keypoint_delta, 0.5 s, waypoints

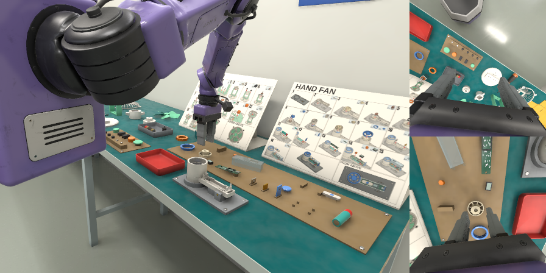R 22 281 830, 0 100 -1, -61 -1 -79, 39. L -406 13 970, 0 100 0, -91 0 42, 94. Base. Camera 342, 2 31 95, 100 -6 0

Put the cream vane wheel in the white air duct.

R501514506500499503500500502 L500500499 B500500500
